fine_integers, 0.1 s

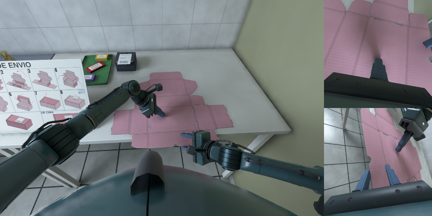R 400 -115 841, 62 48 -62, 70 1 71, 42. L 547 -34 838, 1 -59 -81, -100 0 -1, 0. Base. Head -4 49. Camera 106 -5 1397, 65 -4 -76, -6 -100 0
39956,-11537,84142,16561,20779,12461,4197,54729,-3433,83842,18566,-18730,6176,0,0,0,0,-644,8599

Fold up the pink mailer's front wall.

40660,-11483,84740,16549,20767,12469,2720,54549,-3377,83188,18614,-18739,6040,21,9,-12,5,-644,8581
